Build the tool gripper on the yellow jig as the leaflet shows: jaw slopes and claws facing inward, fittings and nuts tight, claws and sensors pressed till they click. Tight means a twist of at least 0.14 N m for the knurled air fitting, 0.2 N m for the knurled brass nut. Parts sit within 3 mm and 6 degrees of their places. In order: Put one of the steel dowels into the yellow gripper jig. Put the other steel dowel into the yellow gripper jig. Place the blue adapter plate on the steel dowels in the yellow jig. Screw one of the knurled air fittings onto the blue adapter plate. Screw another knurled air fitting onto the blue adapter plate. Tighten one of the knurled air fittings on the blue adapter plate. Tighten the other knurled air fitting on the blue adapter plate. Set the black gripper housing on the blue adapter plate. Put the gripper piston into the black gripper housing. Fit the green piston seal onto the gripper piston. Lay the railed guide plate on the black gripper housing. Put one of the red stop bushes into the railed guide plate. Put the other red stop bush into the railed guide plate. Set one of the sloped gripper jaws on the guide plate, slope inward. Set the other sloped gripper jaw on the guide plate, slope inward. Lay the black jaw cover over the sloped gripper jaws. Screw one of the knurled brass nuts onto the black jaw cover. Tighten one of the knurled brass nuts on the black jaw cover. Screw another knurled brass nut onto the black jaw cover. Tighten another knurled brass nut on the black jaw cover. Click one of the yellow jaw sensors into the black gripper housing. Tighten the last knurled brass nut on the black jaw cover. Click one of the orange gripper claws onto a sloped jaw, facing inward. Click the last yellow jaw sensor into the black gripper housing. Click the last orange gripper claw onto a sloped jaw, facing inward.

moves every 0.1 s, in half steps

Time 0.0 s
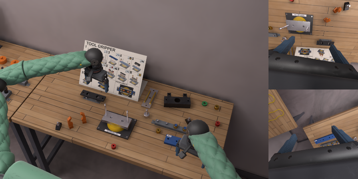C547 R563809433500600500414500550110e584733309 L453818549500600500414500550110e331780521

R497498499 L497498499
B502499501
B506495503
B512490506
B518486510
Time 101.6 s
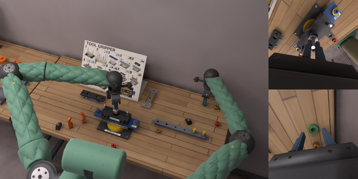C547 R614882581501600500537499593053e625810454 L477848540500600500515500401013e353772526

L501514496
R499500498 L501512496501500502500
R501514497 L499518498
R501530497 L499528498
R501532497499500503500 L499536498
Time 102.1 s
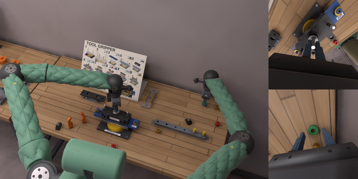C547 R614885581501600500537500593053e625812454 L477854539500600501515501401013e354774528

R501522497 L499538498
R501508497 L499526498e514514510
R499500496 L499514498e513508508
L501502497e509506507
Le513506508
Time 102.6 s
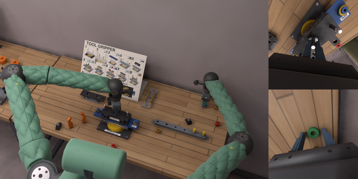C547 R614889580499600500536500593053e625814454 L477860540500600501515501401013e354777529

L499498498
R499498498502500499460 L499498498
R499496498502500499460
R501496497500500500460
R501496497500500500490
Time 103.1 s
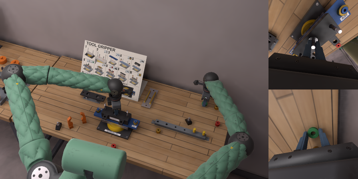C547 R614889580500600500536500593034e625814454 L477860540500600501515501401013e354777529

R499494498500500500490
R499482498500500500490
R499468498
R499460498e485488518
R499464496
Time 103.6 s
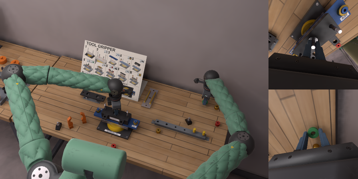C547 R614884581500600500536500593033e625811454 L477860540500600501515501401013e354777529

R501476496
hold
R499498498
hold
hold
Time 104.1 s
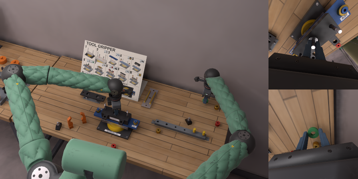C547 R614881580500600500536500593033e625810454 L477860540500600501515501401013e354777529

hold
R501496496
R502496495
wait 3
L499498498500500500510
L499498498500500500509
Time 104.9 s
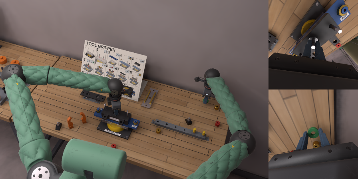C547 R615881580500600500536500593033e625810453 L477860540500600501515501401013e354777529

hold
hold
R487492494 L501482497
R464486487 L501456497
R435478479 L501438508500494500500
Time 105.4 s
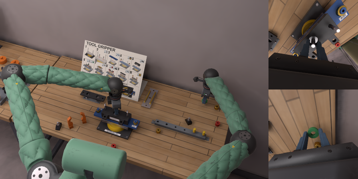C547 R611880579500600500537500593033e626809453 L477857540500600501515501401022e354775528

R411470472 L506430530500486500500e513476500
R400466470 L511446554500476500500e525480506
R396464469 L518474574500468500500e537492514
R395466467 L519496589500462500500e543504521
R397468469 L520502591500462500500e549508523
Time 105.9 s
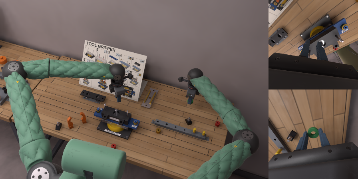C547 R586873572500600501537499593033e627804451 L480847555500600500538500407022e358771529

R395466467 L520502591502460499500e550508522
R397464467 L520502586502460499500e550510522
R397464467 L520500586502460499500e555510523
R397466467 L518500587502462499500
R395466467 L519500589503462501500
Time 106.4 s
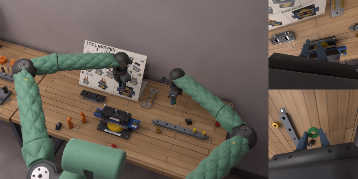C547 R559865564500600500536500593033e624799454 L485848579500600500568500427022e369772533

R395464467 L521502588503460501500
R397466467 L519502578502464499500
R397466467e459484540 L515500565502472499500
R399466468 L508496540502482499500
R399464466 L505496513
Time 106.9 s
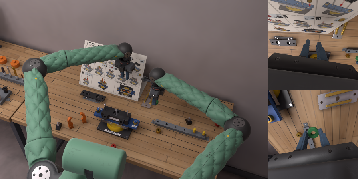C547 R531856556500600500537500593033e616793462 L489849598500600500586500449022e379774536

R396466465
R397466467
R397466469
R399468468
R397466467
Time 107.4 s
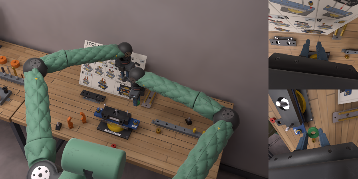C547 R504848547500600500537500593033e605789471 L489849599500600500586500449022e380774537

R399466466e438482541
R397470467500500500500
R401482467
R423508474
R463536486
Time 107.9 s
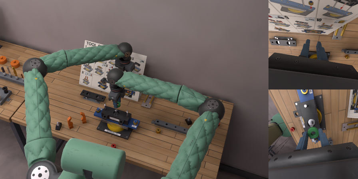C547 R478844540501600500537499593033e589784480 L489849599500600500586500449022e380773537

R496540495
R503522497
hold
hold
hold
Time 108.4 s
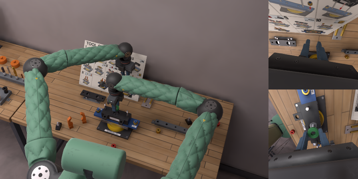C547 R477850539500600500537500593033e589787481 L490849599500600500586500449022e380773537

hold
R504498499
R506498500
L503496497
R501496497
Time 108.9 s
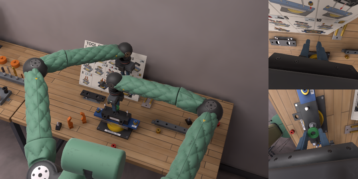C547 R478850540500600500537500593033e589787481 L490849599500600500586500449022e380773537

hold
L501496497
R501498497
R501506496
R501514496
R499516496
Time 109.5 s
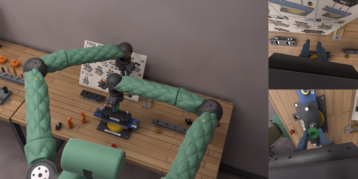C547 R477851540500600500537500593033e589788481 L490849599500600500586500449022e380773537

R499514496
R501518496
R503526497
R501528497
R501522497
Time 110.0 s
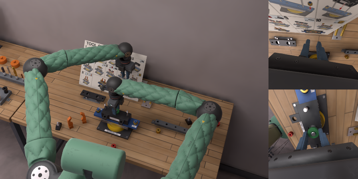C547 R477858539500600500537500593033e589792482 L490849599500600500586500449022e380773537

R501516497
R501512497
hold
hold
hold
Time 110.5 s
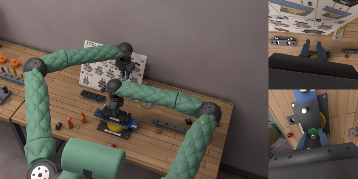C547 R477861540500600500537500593033e589794482 L490849599500600500586500449022e380773537

hold
R501498497500500500510
hold
hold
hold
R501492497 L505496496
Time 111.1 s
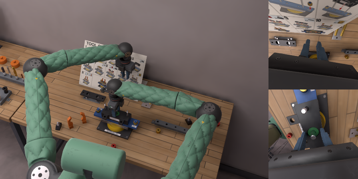C547 R477861540500600500537500593043e589794482 L490849599500600500586500449022e380773537

R501468497 L529500492500498500500e542506510
R509442497 L557506486500494500500
R539428497 L582512481500492500500
R573428497e547472466 L596520478500490500500
R597442497e559480458 L603526478501490502500
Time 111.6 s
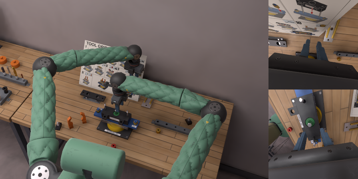C547 R485848540500600500537500593043e595787477 L505852596500600500589500454022e394774539

R605458497e564494454 L601530479500490500500
R611478496e567508450 L593540482500490500500
R614494498e567514449 L581554484502490499540
R616506499 L555576487502494499540
R614512498 L525588493502498499540
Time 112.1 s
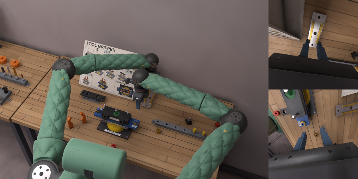C547 R514844540500600500536500593043e614786463 L527866592499600500592501461034e414780542

R612518498 L507580495499500498533
R608520500 L501556497
R612522498e550526448 L497530499
R609522497e544522450
R611524496e540524452
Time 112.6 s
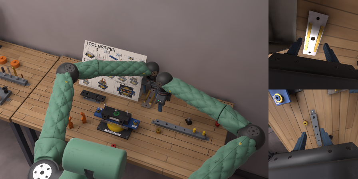C547 R544850540500600500537500593043e630791446 L529879592500600500592500461067e416787543

R609524497 L499498498
R612524498
R608524500
R608524500
R608524500e521518465 L497496497
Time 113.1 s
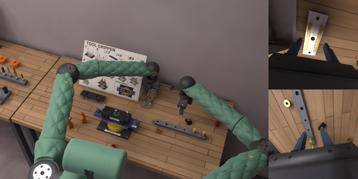C547 R574857540500600500536500593043e640797431 L529879592500600500592500461067e416788543

R608524500 Le519506500
R608522500
R607522498
R607524498
R608524500
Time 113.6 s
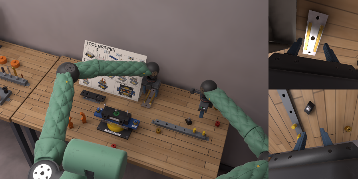C547 R603864540500600500537500593043e646800420 L529879591500600500592500461067e416787543

R610526499
R604532499
R591540499
R554552498e497524510
R518554498
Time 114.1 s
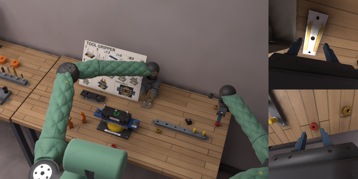C547 R628875540499600500537500593043e649806415 L529879592500600500592500461067e416786543

R499532498
R496510499
L497496499
hold
hold
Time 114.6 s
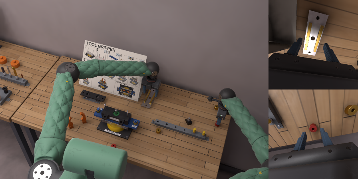C547 R628880540500600500537500593043e649807415 L529879592500600500592500461067e416786543

hold
R496496499 L496498499
R494496500 L494498500
hold
hold
hold
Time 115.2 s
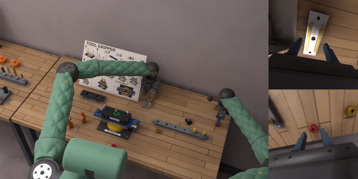C547 R628880540500600500537500593043e649807415 L528879592500600500592500461067e416786543

L497512499
L499530498502498499500
L499540498
L499538498
L497528499
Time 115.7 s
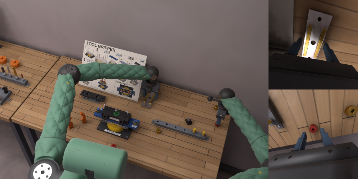C547 R628880540500600500537500593043e649807415 L529888592500600500593500462067e417790543

L497516499
L497506499
hold
L497496499500500500460
L497496499500500500460
L497496499500500500460
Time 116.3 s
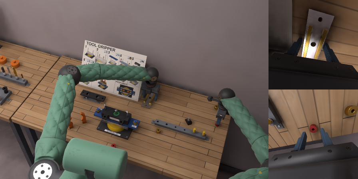C547 R628880540500600500537500593043e649807415 L528890592500600500593500462064e417792544

L497498499500500500460
L497498499500500500490
L497498499500500500490
L497492497500500500490
L497470497
L495444493500502500500
L489420476502514499500
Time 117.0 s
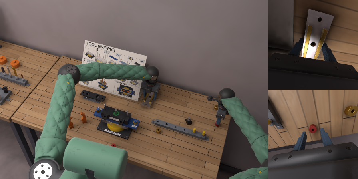C547 R628880540500600500537500593043e649807415 L528886592500600500592500462058e416789543

L479408452502528499500
L470418441500536500500
L470432439500538500500
L470440439498538501500
L472440440498540501500
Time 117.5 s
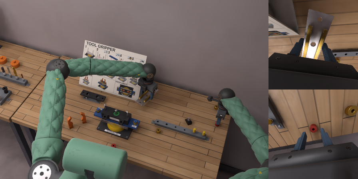C547 R628879540500600500537500593043e649807415 L522868577500600501577501436058e404779541

L470442439500540500500
L467442442500538500500e469482492
R497494497 L463444443500538500500e469484492
L460446446500538500500e465488491
L457450450498538501500e463490492
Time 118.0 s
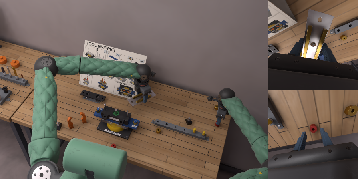C547 R628879540500600500537500593043e649807415 L513855562500600501549501413058e391772538

L454452455498538501500e463492492
L453454457500538500500e459496491
L449456459499538498500e456498490
L444460463500538500500e454500489
L440460464500540500500e451502488
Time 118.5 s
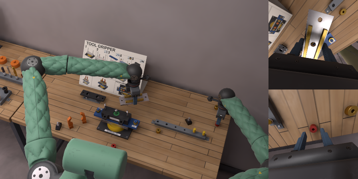C547 R628879540500600500537500593043e649807415 L501845551500600501516501401058e376769534

L439464466498540501500e451508488
L437464472498538501500e448506485
L435466472500538500500e447506483
L436468470500538500500e445508482
L436476470500538500500e447514483
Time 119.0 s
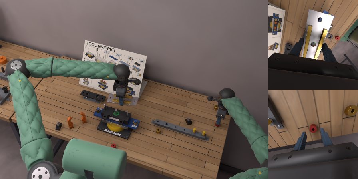C547 R628879540500600500537500593043e649808415 L485838543500600501480501402058e359769529

L441492472498536501500e452518485
L462518482498524501500e475522496
L483538493e498526507
L498528501e510520511
L500506500e512510509
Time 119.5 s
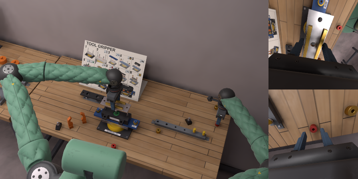C547 R627880540500600500537500593043e649808415 L477844540500600500464500407058e352774527

Le508502506
hold
R497498497 L496494495
R497520499 L499502496
R499542498 L501510497501500497500
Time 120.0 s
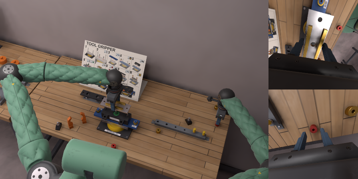C547 R627881540500600500537500593043e649808415 L477845539500600500464500407058e352774527

R499542498 L501510497
R497526499 L499508498
R497510497 L497516497
R499500496501500497460 L497526497
R499496498501500497460 L497524497e514514510
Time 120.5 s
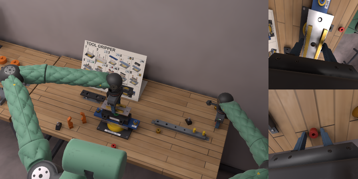C547 R627888540500600500537500593040e648811415 L478851539501600501464501407058e352777528

R497496499500500500460 L497520497e516510509
L499524496e514514510
L499530496e515520512
L497522497e514518510
L497510497e513512508
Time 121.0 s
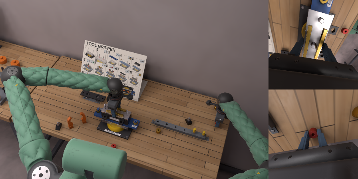C547 R627888540500600500537500593025e648811416 L477860539501600501464501407058e353780529

L499500496e515508507
R499494498 Le513504506
R499482498e493492517
R499466498e492488520
R497458499
